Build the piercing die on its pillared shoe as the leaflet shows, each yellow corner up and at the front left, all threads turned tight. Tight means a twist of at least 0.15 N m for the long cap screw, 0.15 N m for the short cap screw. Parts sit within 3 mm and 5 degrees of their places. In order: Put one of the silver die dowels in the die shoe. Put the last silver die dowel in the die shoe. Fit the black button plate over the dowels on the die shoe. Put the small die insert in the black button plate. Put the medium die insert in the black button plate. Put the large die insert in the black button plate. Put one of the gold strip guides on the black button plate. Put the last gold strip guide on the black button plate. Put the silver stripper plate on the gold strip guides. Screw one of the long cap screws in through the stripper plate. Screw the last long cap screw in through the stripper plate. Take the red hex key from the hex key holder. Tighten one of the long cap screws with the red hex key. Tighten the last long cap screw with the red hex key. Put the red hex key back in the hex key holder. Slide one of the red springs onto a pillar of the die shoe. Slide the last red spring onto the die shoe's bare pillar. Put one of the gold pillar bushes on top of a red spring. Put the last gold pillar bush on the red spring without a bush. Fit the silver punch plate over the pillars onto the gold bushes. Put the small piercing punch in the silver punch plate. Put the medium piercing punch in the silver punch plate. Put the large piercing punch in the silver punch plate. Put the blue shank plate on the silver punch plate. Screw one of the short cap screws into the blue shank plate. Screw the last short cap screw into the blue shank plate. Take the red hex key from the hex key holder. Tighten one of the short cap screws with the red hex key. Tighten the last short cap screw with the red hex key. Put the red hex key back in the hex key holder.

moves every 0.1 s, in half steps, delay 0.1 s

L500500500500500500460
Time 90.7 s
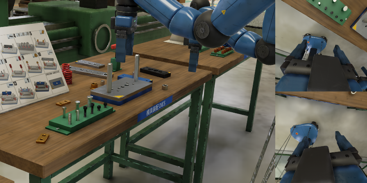C518 R560593634500600500519500598094e613560579 L495571563500600500519500598094e551536511

R497500501503500502500 L499502497502496501460
R495500501506502506500 L499504495504490505460
R494500499507504509500 L499508490506486506500
R493498500505502508500 L497508489508484507500
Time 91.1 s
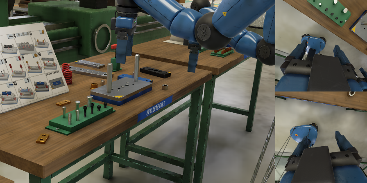C518 R559594634497600503520498598094e614560578 L495572562498600502514498599088e552537510

R496498500504502505500 L498506492506488506460
L499504495502492504460
L499502497502496501471
hold
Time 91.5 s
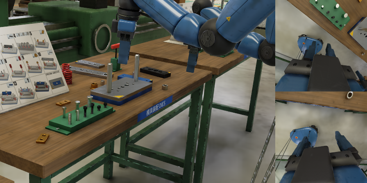C518 R559593634494600506522496597094e616560577 L494573560494600505507495600037e554540507

hold
R500500500
hold
B501498499
B505493498
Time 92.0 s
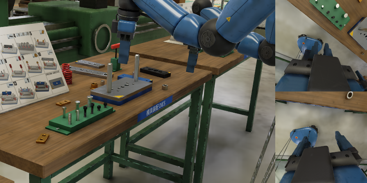C518 R559594634494600506522496598094e616560577 L494573560494600505506495600023e554541507

B510487497
B515480495
B519474492
B524468491
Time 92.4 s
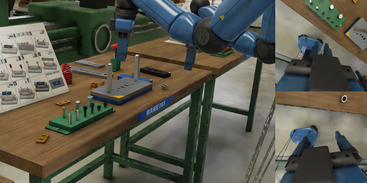C518 R557593640494600506523495597094e613560583 L492573567494600506507494600023e551541514

B527464490
B530460489
B532457488
B534454487
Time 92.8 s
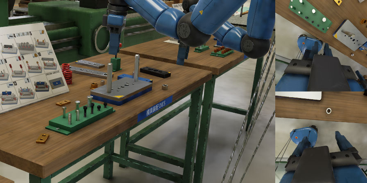C518 R552593663494600506526496596094e607560601 L484573593494600506511495599023e543541534

B534452487
B535452487
B535452486
B534454487
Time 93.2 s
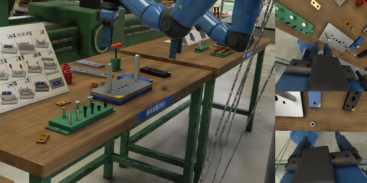C518 R547594690495600506530496595094e600560625 L476573622495600506515495599023e533541560

B531457488
B529460489
B527464490
B523469491
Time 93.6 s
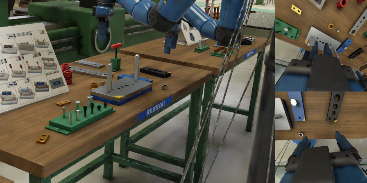C518 R543594714495600506534496594094e594560648 L470574649495600506518495598023e525541586

B519474492
B515480494
B510487496
B504494498
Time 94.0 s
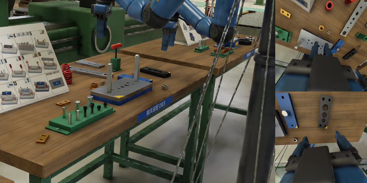C518 R542594728495600506536496593094e590560662 L468574665495600506521495598023e520541602

hold
hold
hold
hold
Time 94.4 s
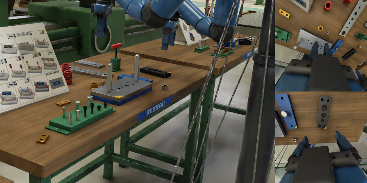C518 R542593728495600507536496593094e590560664 L468573665495600506521495598023e519541604

hold
hold
hold
L501498498
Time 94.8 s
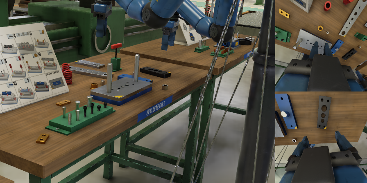C518 R542594729495600506536496593094e590560664 L468574666495600506521495598023e519541604

hold
hold
L500502488500498500500
L497508473500494500500
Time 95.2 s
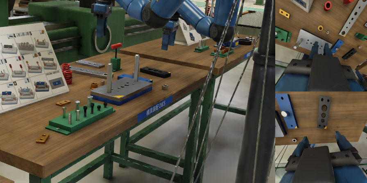C518 R542593728495600507536496593094e590560664 L468573665495600506521495598023e519541604

L495516446500490500500
L492522419502486501500
L489526396502482501500
L489530384500478500500
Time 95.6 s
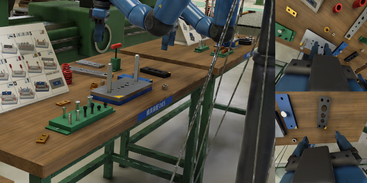C518 R542594729495600506536496593094e590560664 L466577651494600507512494599023e522546596

L489532380500478500500
L491532381498478499500
L491530381497478498500
L489530380497478498500
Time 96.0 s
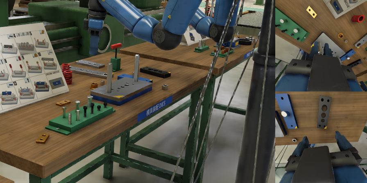C518 R542593729495600506536496593094e590560664 L464584625494600506495494600023e528554580

L490530378497478498500
L490530378497478498500
L490532378497478498500
L492534379495478497500
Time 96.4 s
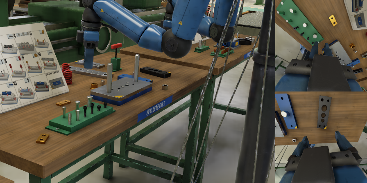C518 R542594729495600506536496593094e590560664 L462591598495600503478496597023e535558569

L491536381496478495500
L489538384498478496500
L491544397498480496500
L495552414498484496500
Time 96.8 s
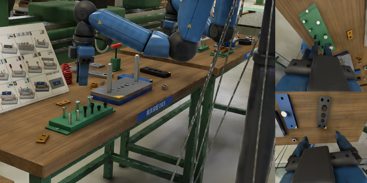C518 R542594729495600506536496593094e590560664 L461599572497600501462498592023e539559563

L496552440498490496500
L495548465498494499500
L496536484
L500522496
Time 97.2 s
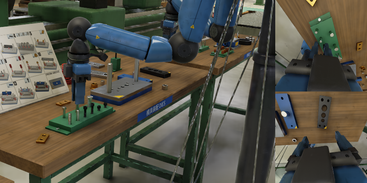C518 R542593728495600506536496593094e590560664 L460610560500600500456499590023e539559560

L500510500498500499500
hold
L500498500500500500500
L500498500
